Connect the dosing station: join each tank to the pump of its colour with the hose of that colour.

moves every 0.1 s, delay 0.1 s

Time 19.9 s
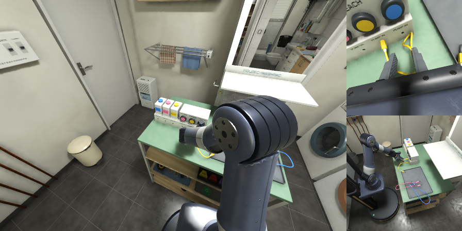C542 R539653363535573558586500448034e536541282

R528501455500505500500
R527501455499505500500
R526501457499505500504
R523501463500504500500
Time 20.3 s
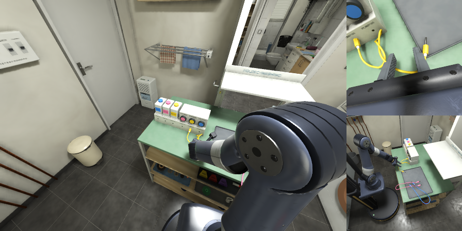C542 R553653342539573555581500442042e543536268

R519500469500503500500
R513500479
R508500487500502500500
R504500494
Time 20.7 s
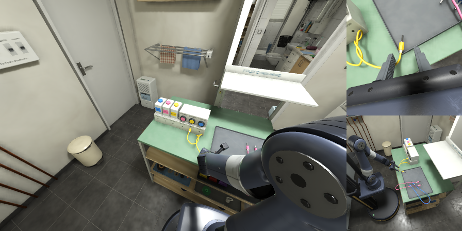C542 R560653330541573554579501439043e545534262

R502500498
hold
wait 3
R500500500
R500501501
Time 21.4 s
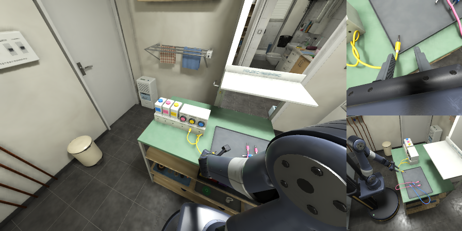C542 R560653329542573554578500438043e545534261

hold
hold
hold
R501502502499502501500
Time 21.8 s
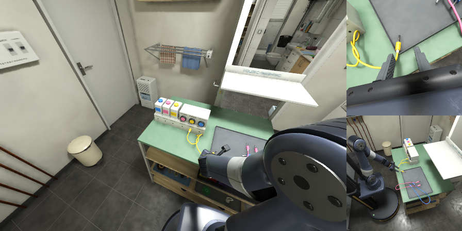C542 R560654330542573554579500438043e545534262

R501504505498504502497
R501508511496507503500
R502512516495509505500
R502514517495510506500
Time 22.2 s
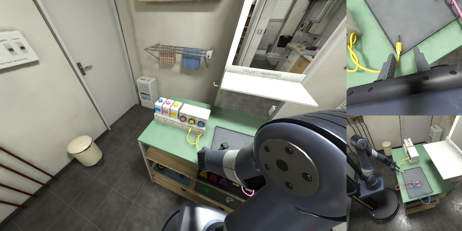C542 R561657334543578545572500431040e544536269

R502514516495510506496
R503513513496509504500
R504513511496507503500
R505513508497504503500
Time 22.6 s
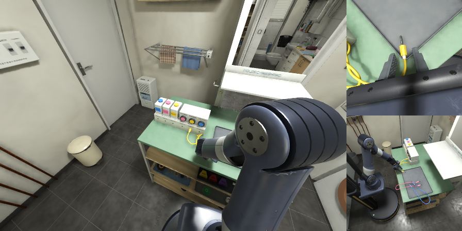C542 R562663340543583535563500422036e544539278

R505512506499502502500
R504509503
R503505501
R502502500
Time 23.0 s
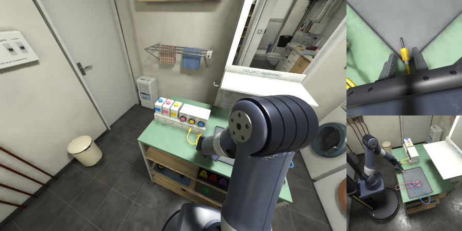C542 R563668342542585532560500420036e544542285

hold
hold
R500499499500500500464
hold
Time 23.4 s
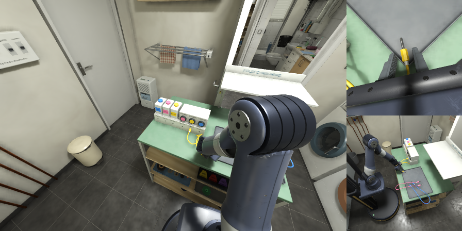C542 R563668342542585532560500420032e544542286

hold
hold
hold
hold
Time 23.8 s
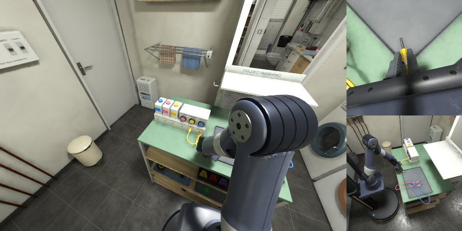C542 R563668342542585532560500420014e544542285

hold
hold
R500496500
R498489502
R492478505501499500500
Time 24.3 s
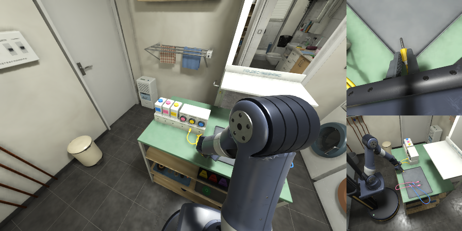C542 R563666342542585532560500420014e544542285

R484472509501497499500
R473474516502494498500
R464483522503492498500
R458492525503491498500
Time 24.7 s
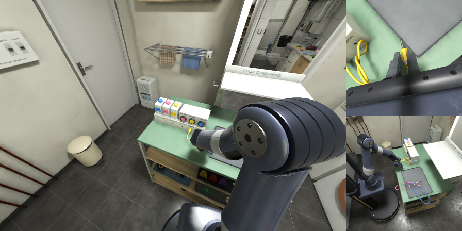C542 R552656349542583537566500425014e541539278

R455497527503491498500
R455499527503491498500
R456499526503490499500
R457499525503490499500
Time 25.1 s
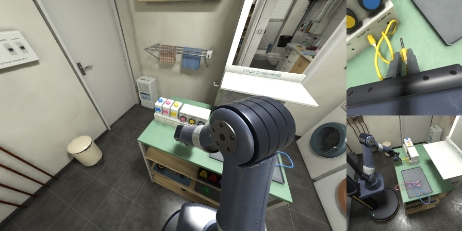C542 R532655361539580546576501435014e532543283

R456499526503491498500
R455499527503491498500
R455498527503490498500
R455498526503490499500
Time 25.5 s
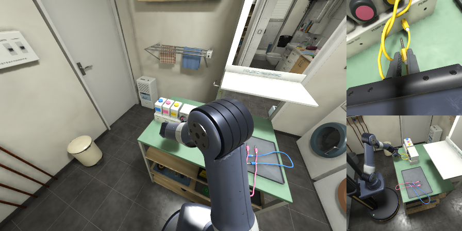C542 R512655372534577554584500446014e523549289

R458500526503491499500
R467505526503492499500
R476510526502493499500
R489513522502495499500
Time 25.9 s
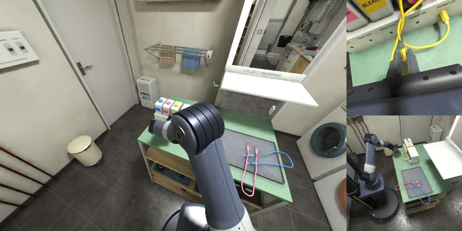C542 R496657384529574561590500457014e515556296

R500514517501497499500
R504511511501498500500
R503506506
hold
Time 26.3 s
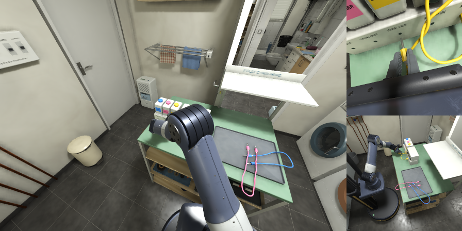C542 R496662389528573562592500460014e514561301

R501500499
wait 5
R501498499
hold
R501499499
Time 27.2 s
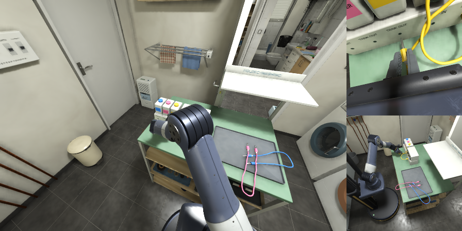C542 R496662389528573562592500460014e514560301

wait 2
R501499500
R502498502
R503497504
R503498505
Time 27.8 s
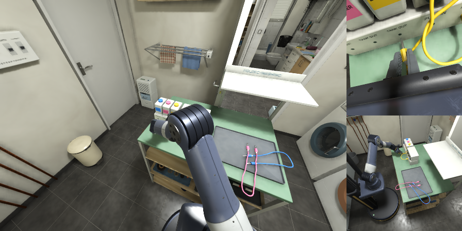C542 R497662390528573562592500460014e515560301

R503499505
R503499504
R503499504
R503499504
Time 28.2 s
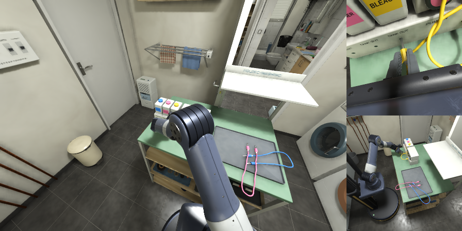C542 R498662392528573562592500460014e515561302

R503499505
R503499505
R504499505501500500500
R504500506
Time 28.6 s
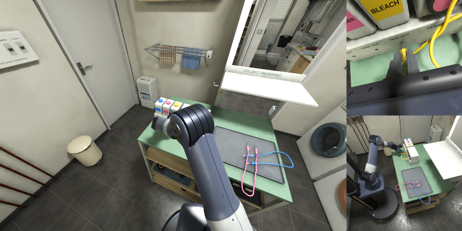C542 R498662394528573562592500460014e516562303

R504500507
R504499506
R505499507
R505499508
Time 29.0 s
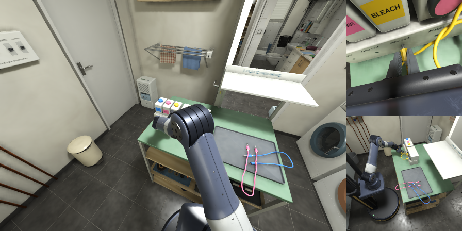C542 R499662396527573562592500460014e516563304

R506499510
R506499512
R506499511
R505499508
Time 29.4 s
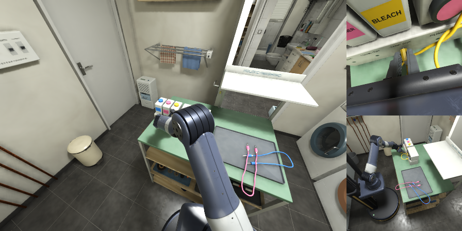C542 R500662398527574562592500460014e517563305

hold
hold
R502499502
R500499498
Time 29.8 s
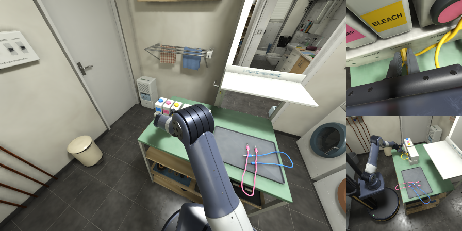C542 R500662399527574562592500460014e517563306

R500499497
hold
hold
R501499499500500500516
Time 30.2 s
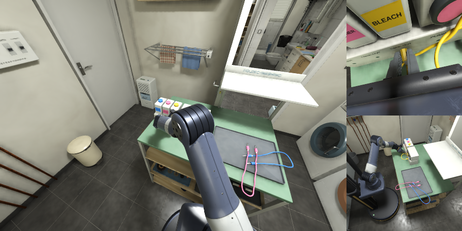C542 R500662398527573563592500460014e516563305

R501498499
R499494496500499499500
R496487491500497499500
R492476483501492499500
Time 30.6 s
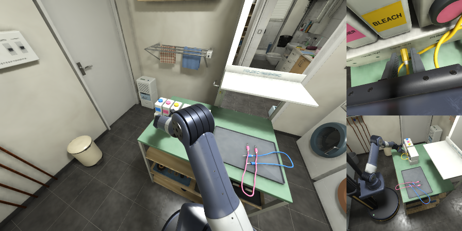C542 R500661398527573563592500461030e516563304

R489467476502488499500
R491462472503487500500
R497463471503487501500
R513474472501490500503
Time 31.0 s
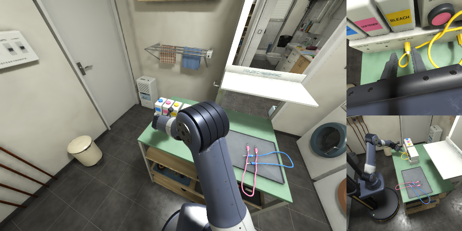C542 R496646387516570570597500478030e523548289

R529487475499494499500
R543498479497496498500
R550505481496497497500
R554508482497498498500
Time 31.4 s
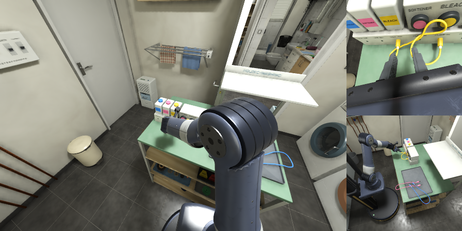C542 R507641378511571570599498487033e531542282

R554507482497499498500
R554507482497500498500
R553507482497501499503
R554508482497502500500
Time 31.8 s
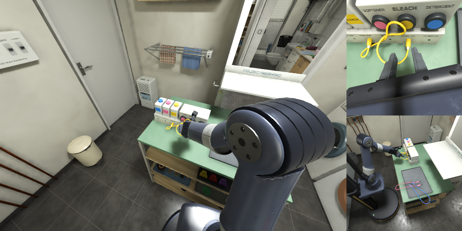C542 R530644371511574567599495489033e540539276

R554507482498503500500
R553507482498504500500
R553507482498504500500
R554508482499505500500
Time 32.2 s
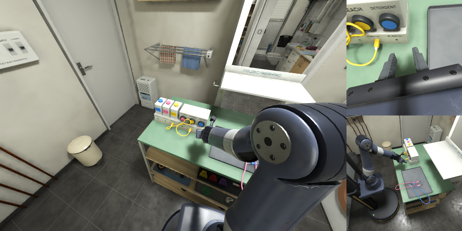C542 R553648364513576564599495486036e548537273

R553507483500505501503
R552506484500505501500
R554506483500506501500
R553506483500506501500
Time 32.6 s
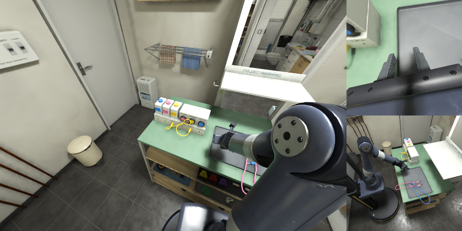C542 R580652356517577562597496478039e558537272

R553506483500505501500
R553506484501505501500
R553506483502505500500
R554506483503505500503
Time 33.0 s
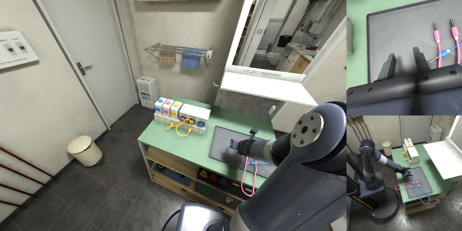C542 R603655349520576561596499471039e568539273

R552505484503505500500
R547505486502504499500
R539504488502502499500
R527503491502501499500
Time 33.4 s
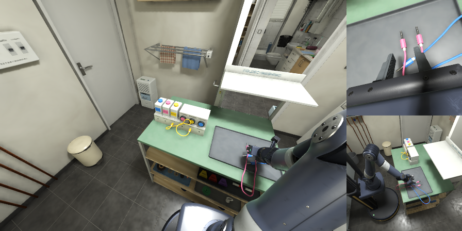C542 R624658342524574563594500465042e579543273

R517501494502501499500
R508499498
hold
hold
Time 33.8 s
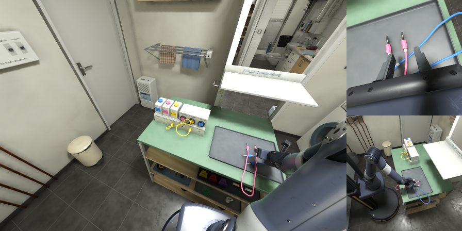C542 R631658340525572565593500464042e582544273

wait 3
R499500500
hold
R499500500
hold
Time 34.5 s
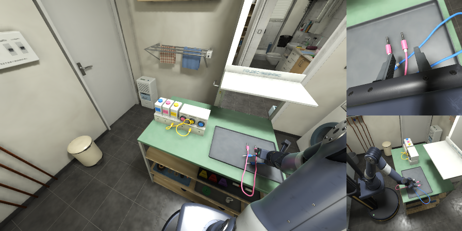C542 R631658341525572565593500464042e582544273

hold
R501503503499500500500
R502506507499500501495
R504511512499501501500
R506514515498501501495
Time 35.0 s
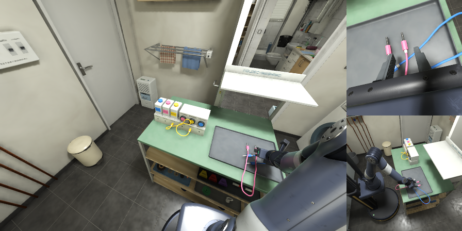C542 R631660342524573564593500464040e583545275

R506515514
R505513512499500500500
R504511509
R502509505
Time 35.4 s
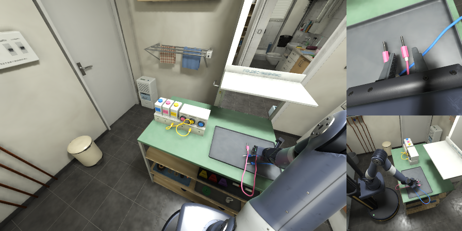C542 R633666348524575562593500463035e587550282

R501507503
R501504502
hold
hold
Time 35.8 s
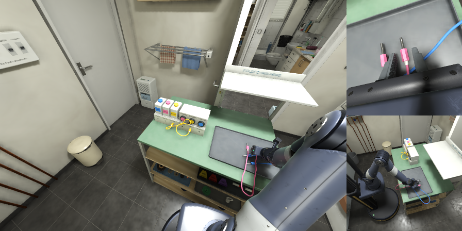C542 R634670350524575562593500463035e590552284

R500499499500500500465
hold
hold
hold
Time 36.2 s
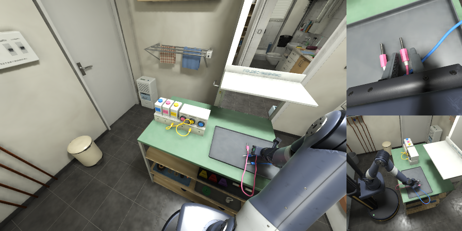C542 R634670350524575562593500463022e590552284

hold
hold
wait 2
R499493500501500499500
R499484501501501498500
